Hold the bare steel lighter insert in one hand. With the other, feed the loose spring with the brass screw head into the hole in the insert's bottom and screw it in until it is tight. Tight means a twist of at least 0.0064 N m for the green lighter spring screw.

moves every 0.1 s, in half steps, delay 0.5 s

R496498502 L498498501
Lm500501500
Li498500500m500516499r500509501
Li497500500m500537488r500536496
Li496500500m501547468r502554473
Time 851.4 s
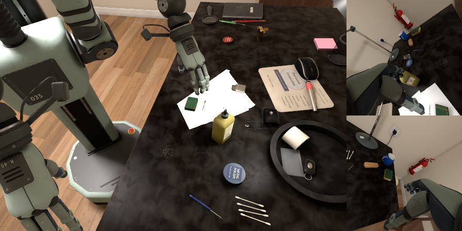C553 R450581271500600500546500411081t513490603i518589604m503590605r489590602e380544321 L503604358500600499453500588080t513510603i518411604m503410605r489410602e439529367

R496500502 Li497500500m502535463r502544457
L496498502r502520462
Li499500500
Lm500501494r500501494
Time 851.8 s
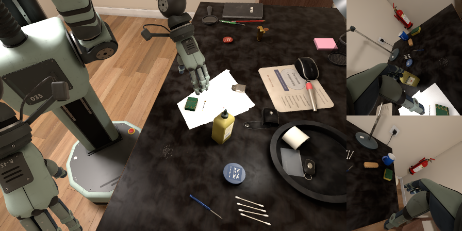C553 R450581271500600500546500411081t513490603i518589604m503590605r489590602e380544321 L503604358500600499453500588078t513510603i516411604m503429603r489424603e439529367

Lm500500496r500500496
Rm500499500 Lm500500497r500499497
Ri498500500m500484499r500491501
Ri496500500m500463488r500464495
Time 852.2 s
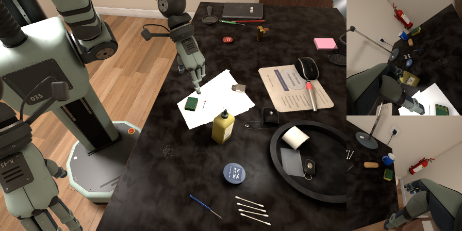C553 R450581271500600500546500411081t513490603i518589604m503590605r489590602e380544321 L503604358500600499453500588061t513511603i513411604m505463567r491467560e439529367

Ri496500500m501453468r502446473
Ri497500500m502465463r502457456
Rr502481461
Rr501497479
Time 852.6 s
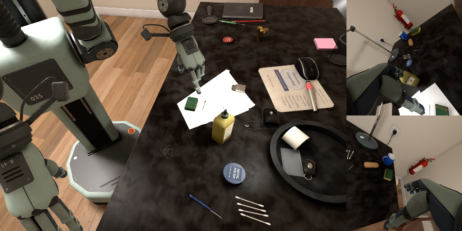C553 R450581271500600500546500411081t513490603i517589604m503585605r489588602e380544321 L503604358500600499453500588061t513511603i513411604m505464563r491466556e439529367

Rm500499494
Rm500500496r500500497
R496502502500498500500t500503501i500497501m500500497 L499502503t500496501i500503501
R498504505500494500500t500507501i500493501 L503508507t500493501i500507501
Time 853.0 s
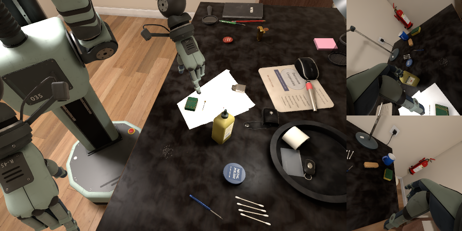C553 R450581271500600500546500411061t513490603i513589604m505537569r491534563e380544321 L503604358500600499453500588061t513511603i513411604m505464563r491466556e439529367

R500508509500492500500t500509499i500491498 L505516511500502500500t500491499i500510498
R499512512500490500500t500510494i500490493e480490490 L509520514t500490494i500510493
R499514512500488500500t500511489i500491489e475490490 L512524516500502500500t500489489i500509489
R498514514499486498500t500511488i500491489 L511526519500504500500t500490488i500509489
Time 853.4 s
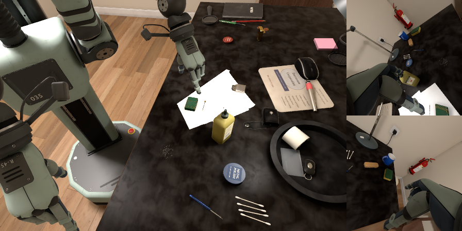C553 R450581271500600500547500412060t513490603i513588604m505537563r492534556e380544321 L503604358500600499453500588059t513510603i513412604m505464563r491466556e440529367

R501514515500484500500t500510491i500491493 L511528519t500490491i500509493
R501514515502484499500t501510496i501490497 L513528518501502497500t501490496i501510497
R501516515502486499500t501510498i501490499 L513528518501504497500t501490498i501510499
R500516513500486500500t501510500i501490500 L513528518500504500500t501490500i501508500
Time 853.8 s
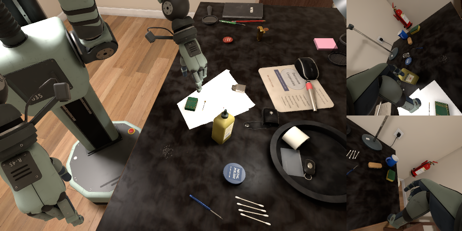C553 R451584273500600500553500415039t513503599i513574598m505536563r491534555e376542319 L506609361499600499454500589039t513496599i513426598m505464563r491466556e445530368

R500516513500484500500t501508500i501495500 L512528516t501492500
R501516515500484500500i501495500 L512530516500502500500t500499500i500501500
R501516515500484500500t500504500i500496500 L512530516499504498500t499499498i501507497m500500498r500500498
R501516515500486500500t500500498i501492497m500500499r500500499 L510530517499504498500t499504500i500502500m500500499r500500499
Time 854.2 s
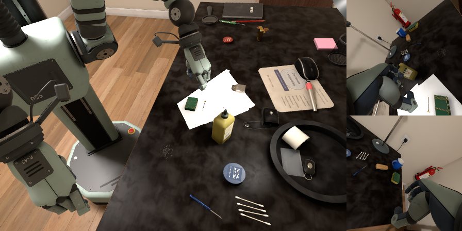C553 R452587277500600500563500422021t514516591i514562592m505536563r491534555e371541315 L509616365500600500457500590021t514484591i514438592m505464563r491466556e453531370

R501516515499486498500t500496500i500499500r501500500 L509530515t500501500
R498514514501484497500t500499500r500500501 L509530514500502500500t500498500i500501501m500500501r500500501
R499514516502484499500t500502499i500498500r500500501 L508532512t501488496i502510495m500500499r500500499
R500516513500484500500t501512495i502489495m500500498r500500498 L505534511502502499500t500499500i500499500m500500501r500500501
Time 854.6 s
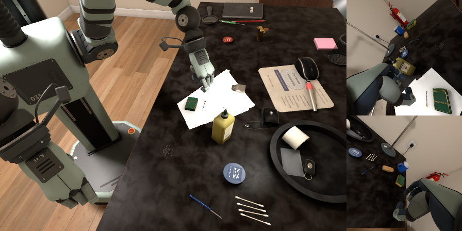C553 R453591280500600500572500430009t515524591i515555592m505536563r491534555e369541312 L513623369500600499459501591012t514478590i514443591m505464562r491466555e462534373

R502516514500484500500t500501500i500501500m500500501r500500499 L504536509t501499500i500500501
R501516515500486500500t500499502 L504536509500502500500t500504502i499494503
R500514513500488500500r500500501 L503530507
R499512512500488500500 L501526506e523522498
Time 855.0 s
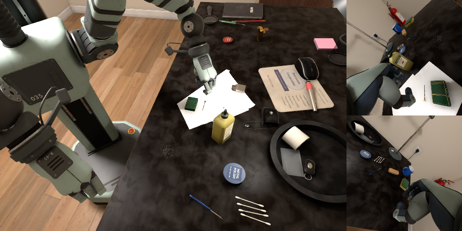C553 R453595283500600500579500439009t514523590i515553591m505536562r492534556e366542309 L515630372500600499460501592007t514476590i515448590m505464562r491466555e470537376

R498510510500490500500 L500522504
R499506507500492500500 L499516503500502500500
R500502504 L500508500
R497500504500498500500 L498502501
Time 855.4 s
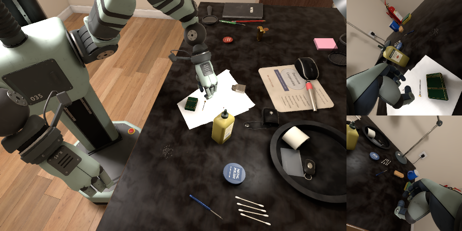C553 R454599286500600500586500448006t515526591i515553591m505536563r492534555e365543307 L517638374500600500461500592009t514476590i515445592m505464563r491466556e476542377

R496500502
hold
L498498501
hold
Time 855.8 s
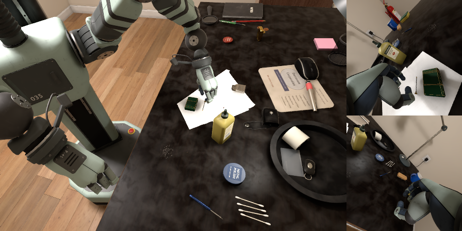C553 R454600287500600500589500454007t515526591i515553591m505536563r492534555e364544306 L517642374500600500462500593010t514477590i515444592m505464563r491466556e479545377

hold
R496496502 L496496502
R494496501
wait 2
R498500501 L498500501
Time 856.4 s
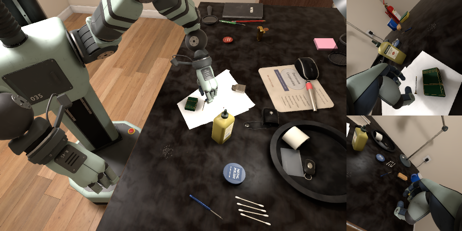C553 R454601287500600500589500454007t515526591i515553591m505536563r492534555e364544306 L517642374500600500462500593010t514477590i515444592m505464563r491466556e479545377

L496506502
L495516503
L493526503
L494532505
L497526504499502498500
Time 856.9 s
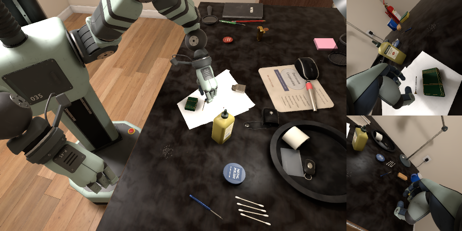C553 R454600287500600500589500454007t515526591i515553591m505536563r492534555e364544306 L517642374500600500462500593010t514477590i515444592m505464563r491466556e479545377

L498516501
hold
hold
hold
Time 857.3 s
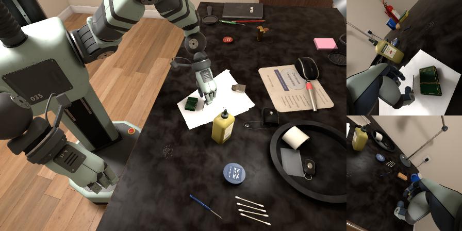C553 R454601287500600500589500454007t515526591i515553591m505536563r492534555e364544306 L516647375500600500462500592010t514477590i515444592m505464563r491466556e483548378

hold
hold
L498500501
L500502500
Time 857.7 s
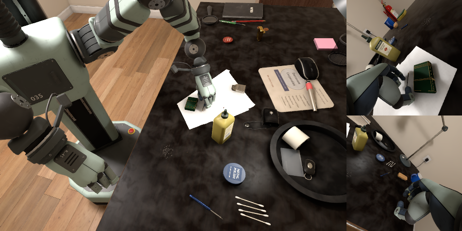C553 R454601287500600500589500454007t515526591i515553591m505536563r492534555e364544306 L516650375501600500463501593010t514477590i515444592m505464563r491466556e484549379

L500502500
L499502498
hold
L500500500
L500502500
L500502500
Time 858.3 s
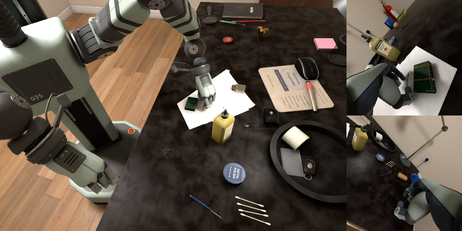C553 R454601287500600500589500454007t515526591i515553591m505536563r492534555e364544306 L516651375501600500463501593010t514477590i515444592m505464563r491466556e485550379

L500502500
L496498502
L496496502
hold
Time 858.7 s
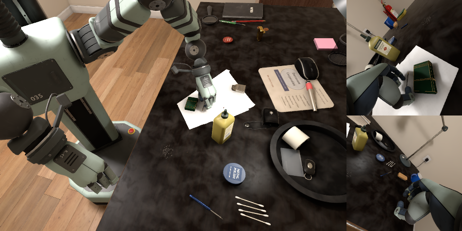C553 R454601287500600500589500454007t515526591i515553591m505536563r492534555e364544306 L517651374501600500463501593010t514477590i515444592m505464563r491466556e485550378

hold
hold
hold
hold
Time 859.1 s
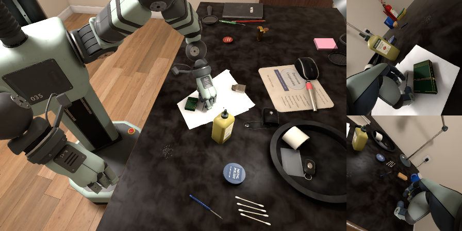C553 R454601287500600500589500454007t515526591i515553591m505536563r492534555e364544306 L517652374501600500463501593010t514477590i515444592m505464563r491466556e485550379

L498496501t500498500i500502500
Lt500495500i500505500
Li500505500
Li500505500
Li501506500
Lt500499500i501506500
Lt500499500i501506500
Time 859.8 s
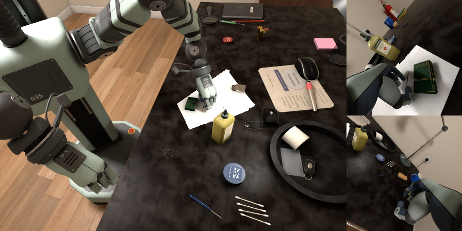C553 R454601287500600500589500454007t515526591i515553591m505536563r492534555e364544306 L517651374501600500463501593007t514475590i515446592m505464563r491466556e485550378

Lt500497500i500505499
Lt500496500
Lt500496500i500502499
Lt500496500
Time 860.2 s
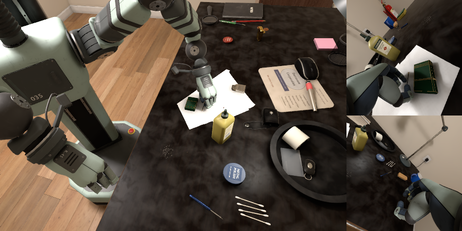C553 R454601287500600500589500454007t515526591i515553591m505536563r492534555e364544306 L517651374501600500463501593001t514471591i516453592m505464563r491466556e485550378

Lt500496500
Lt500500499
Lt501497498i501504498m500500499r500500499
Lt501496497i501505497m500500497r500500497
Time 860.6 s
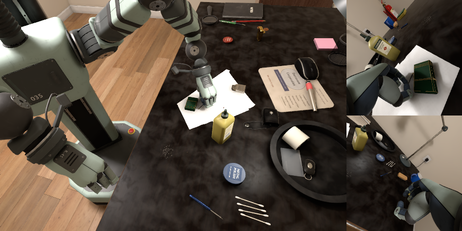C553 R454601287500600500589500454007t515526591i515553591m505536563r492534555e364544306 L517651374501600500463501593000t514468591i516457592m505464562r491466556e485550378

L498492501t501496498
L498486501m500500497
L496478500m500500497r500500498
L496472500r500500498
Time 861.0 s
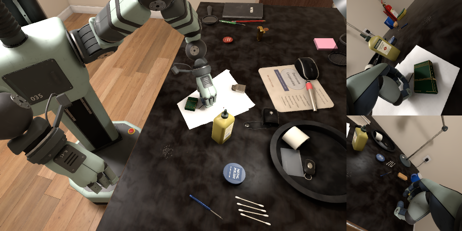C553 R454601287500600500589500454007t515526591i515553591m505536563r492534555e364544306 L517651374501600500463501593000t514467590i516457592m505464562r491466556e485550378

L498470501m500500497r500500498
L498474501r500500498
L498484501t500498499i500502499m500500498r500500498
Lm500499499r500499499
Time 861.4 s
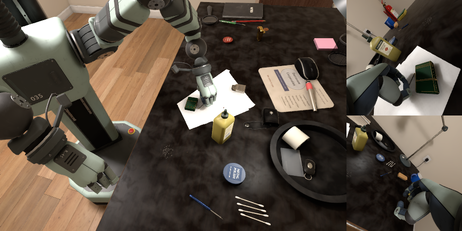C553 R454601287500600500589500454007t515526591i515553591m505536563r492534555e364544306 L517649374501600500463501593000t514467590i516458591m505464558r491466553e483548378

Lt500499499m500499501
L496498502m500500501r500499501
L496498502i501501499r500500501
L496502502502498499500t501501500i500498500m500500502r500500502
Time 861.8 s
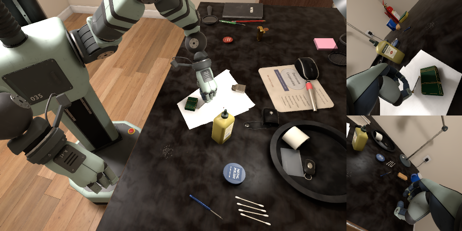C553 R454600287500600500589500454007t515526591i515553591m505536563r492534555e364544306 L517644374501600500463501593000t514467590i516458591m505464556r491466550e480545378

L496508502502496499500t500505500i499492500m500500504r500501503
L495514503500494500500t500508501i498489501m500500505r500501504
L494518505500492500500m500500505r500501504
L494518505501494502500t500504500i499495500m500500502
L493518503m500500501
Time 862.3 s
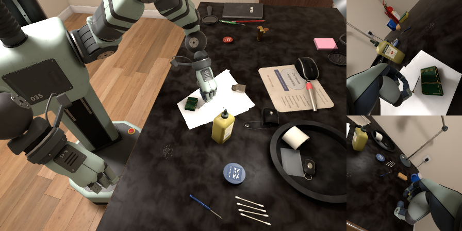C553 R454601287500600500589500454007t515526591i515553591m505536563r492534555e364544306 L517644374501600500463501593000t514467590i516458591m505463556r491465550e480545378

L496514500500498500500
L498508501
hold
L498500501
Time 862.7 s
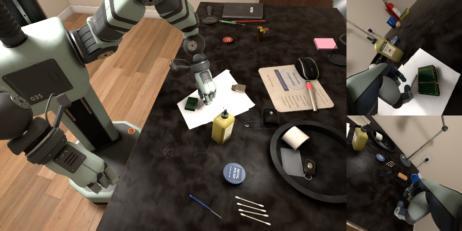C553 R454601287500600500589500454007t515526591i515553591m505536563r492534555e364544306 L516648375500600500458500591006t514474591i515447592m505463562r491466555e482547377

hold
hold
hold
hold
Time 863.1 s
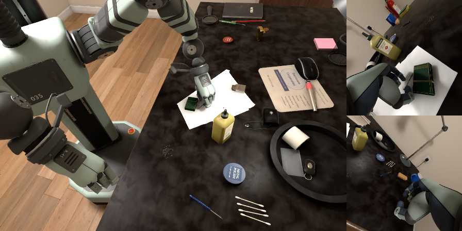C553 R454601287500600500589500454007t515526591i515553591m505536563r492534555e364544306 L516651375500600501457499590007t514475590i515446591m506463562r491466556e483549378

L497500499
L499502498
L500502500
L500502500
hold
L500500500
L500502500
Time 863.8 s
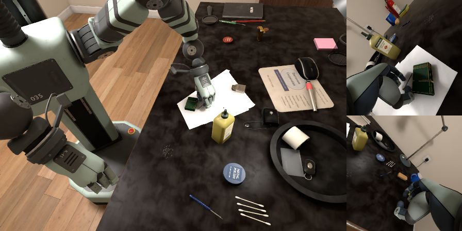C553 R454600287500600500589500454007t515526591i515553591m505536563r492534555e364544306 L516651375500600501457499590007t514475590i515446591m506463562r491466556e484549377

L500502500
L500500500
L500500500
L500502500
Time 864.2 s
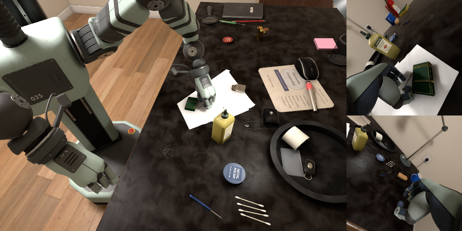C553 R454601287500600500589500454007t515526591i515553591m505536563r492534555e364544306 L516652375500600501457499590007t514475590i515446591m506463562r491466556e484550378

L498498501
Li500499501
hold
hold
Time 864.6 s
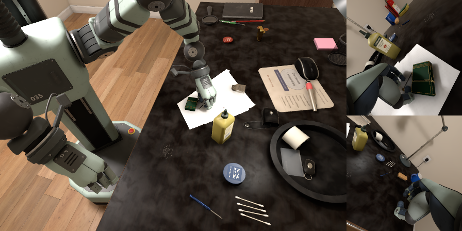C553 R454600287500600500589500454007t515526591i515553591m505536563r492534555e364544306 L517652374500600500457499590007t514475590i515447591m506463562r491466556e484550378

L498498501
hold
Lt501498500i500501500
Lt500495500i500505500
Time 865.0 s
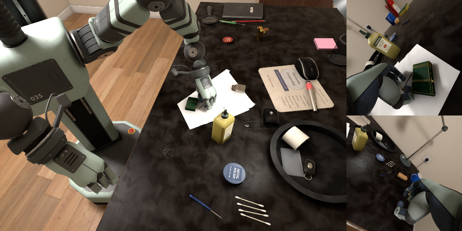C553 R454601287500600500589500454007t515526591i515553591m505536563r492534555e364544306 L517652374500600501457499590008t514475590i515446591m506463562r491466556e484550377

hold
Li501505500
Li500505500
Lt500498500i500505500
Lt500497500i500505500
Lt500497500i500505500
Lt500496500
Lt500499500i500502499
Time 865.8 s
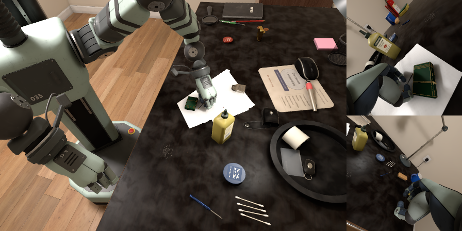C553 R454601287500600500589500454007t515526591i515553591m505536563r492534555e364544306 L517652374500600501457499590001t514471590i515452591m506463562r491466556e484550377

Lt501498499i501503498r500500499
Lt501496498i501505497m500500497r500500497
hold
hold
